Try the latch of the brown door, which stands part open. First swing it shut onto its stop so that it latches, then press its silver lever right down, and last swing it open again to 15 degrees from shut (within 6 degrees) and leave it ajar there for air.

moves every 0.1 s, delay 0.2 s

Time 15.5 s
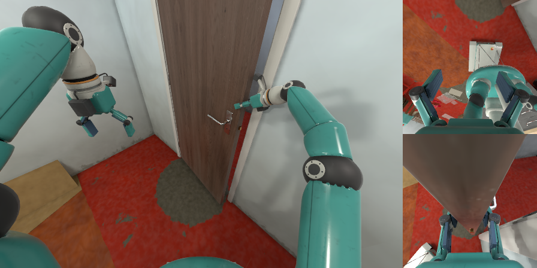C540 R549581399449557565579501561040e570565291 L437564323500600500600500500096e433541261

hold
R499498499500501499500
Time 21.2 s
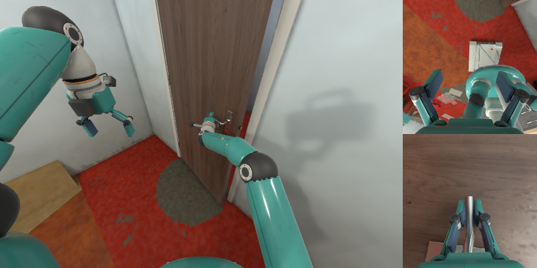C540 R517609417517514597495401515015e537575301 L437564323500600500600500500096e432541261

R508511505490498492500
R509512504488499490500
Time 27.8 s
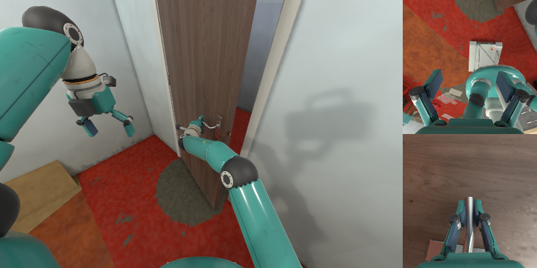C540 R500609407529513595498401514015e524577298 L437564323500600500600500500096e433541261

R499497499
hold
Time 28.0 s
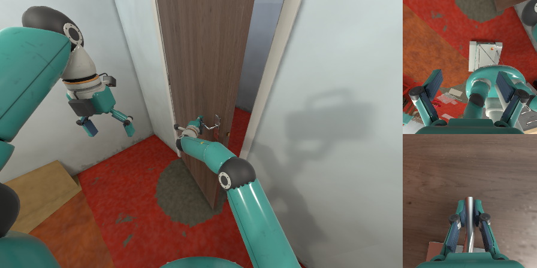C540 R499609407530513595498401514015e523577298 L437564323500600500600500500096e432541261

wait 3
R500496500
hold
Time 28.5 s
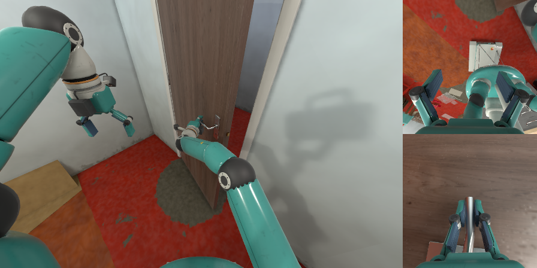C540 R499609407529513595498401514015e523577298 L437564323500600500600500500096e432541261

hold
R500496500501500500529
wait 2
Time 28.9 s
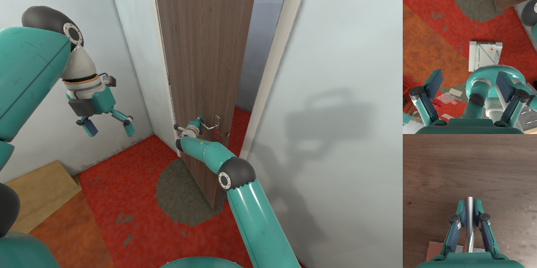C540 R499609407529513595498401514015e523577298 L437564323500600500600500500096e432541261

R500499499
hold
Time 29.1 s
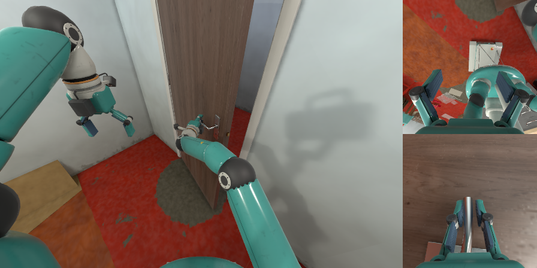C540 R499608407529512595498401513040e523577298 L437564323500600500600500500096e432541261

hold
R500498496500500500518
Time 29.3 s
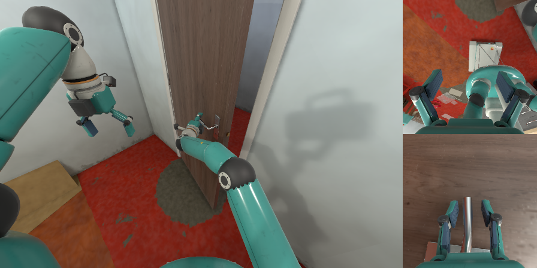C540 R499608407529512595498401513044e523577298 L437564323500600500600500500096e432541261

R501498491
R502496481500500500524
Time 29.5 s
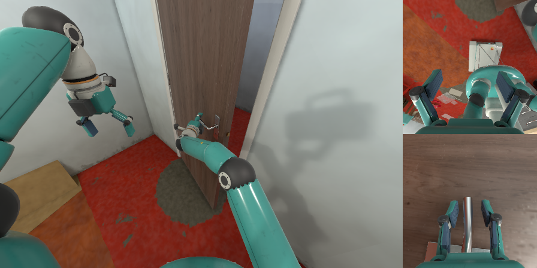C540 R499608407529512595498401513045e523576297 L437564323500600500600500500096e432541261

R503494470
R504493462500501500511
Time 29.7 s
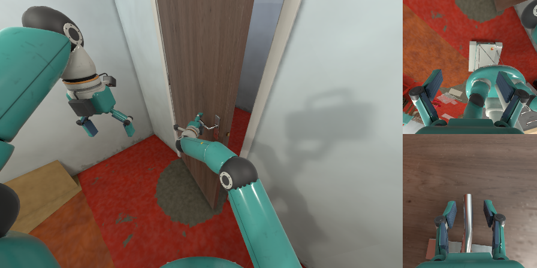C540 R500608401529512595498401513069e524573296 L437564323500600500600500500096e432541261

R505493458
R505493457500500500509
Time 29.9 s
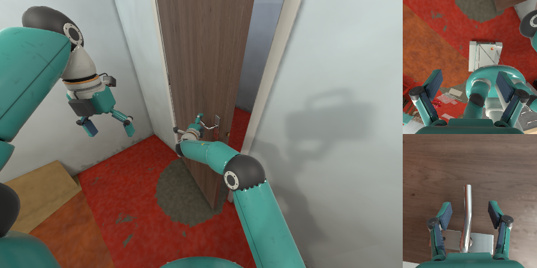C540 R500607395529512595498401513074e526567292 L437564323500600500600500500096e432541261

R505493457
R505493458500501500509
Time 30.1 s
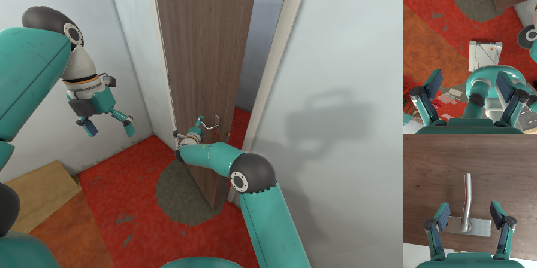C540 R501606386529512595498401513080e528561288 L437564323500600500600500500096e433541261

R504493460
R504494466500501500509
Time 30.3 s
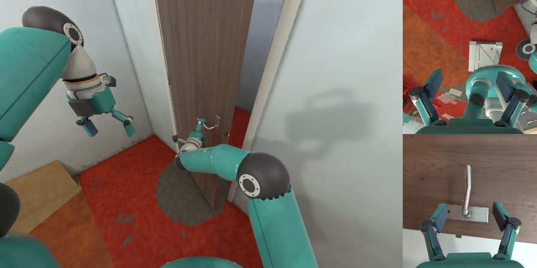C540 R503604375529511595498401513089e530556283 L437564323500600500600500500096e432541261

R503496476
R501497487
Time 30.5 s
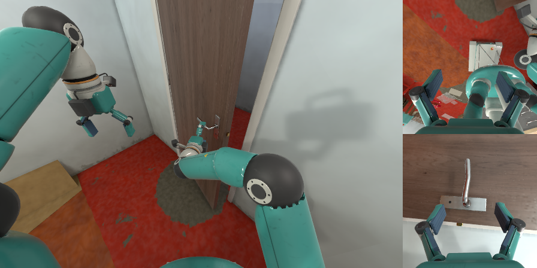C540 R503603370529511595498401512094e531552279 L437564323500600500600500500096e433541261

R501498495
hold
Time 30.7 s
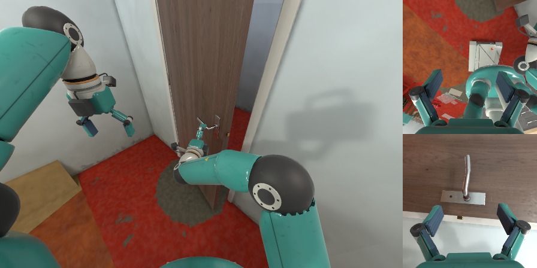C540 R503603367529511595498401512096e531551278 L437564323500600500600500500096e432541261

hold
hold
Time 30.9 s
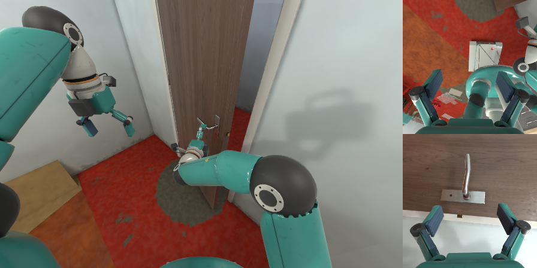C540 R504603366530511595498401513096e531551278 L437564323500600500600500500096e432541261

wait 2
R499500500
hold
R499500499
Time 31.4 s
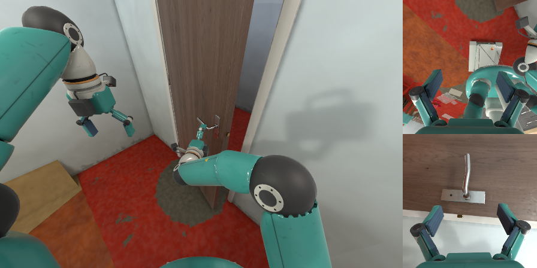C540 R504603366530512595498401513096e531551278 L437564323500600500600500500096e432541261

R500499499
hold
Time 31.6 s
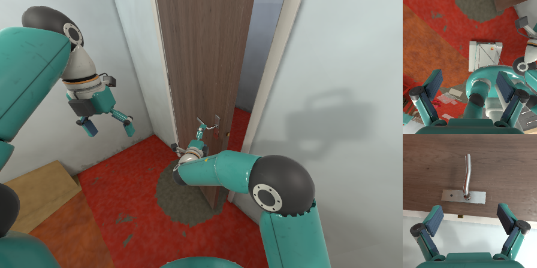C540 R503603366530512595498401513096e531551278 L437564323500600500600500500096e432541261

hold
hold
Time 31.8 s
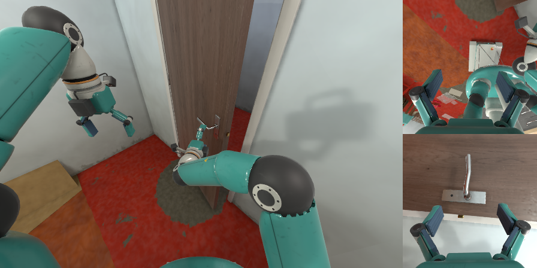C540 R503603366530512595498401513096e531551278 L437564323500600500600500500096e432541261

hold
hold
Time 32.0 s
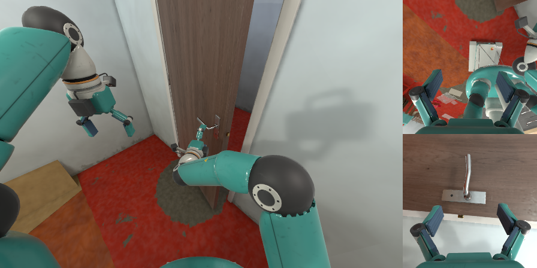C540 R503603366530512595498401513096e531551278 L437564323500600500600500500096e432541261

hold
hold
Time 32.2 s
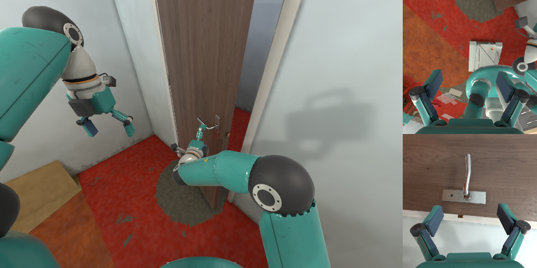C540 R503603366530512595498401513096e531551278 L437564323500600500600500500096e432541261

hold
hold
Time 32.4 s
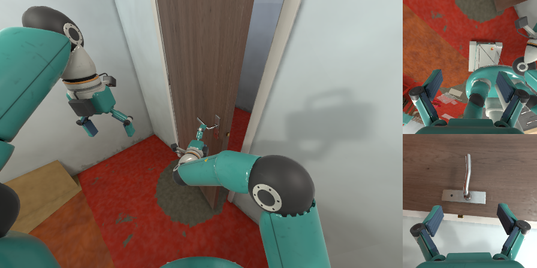C540 R503603366530512595498401513096e531551278 L437564323500600500600500500096e432541261

done
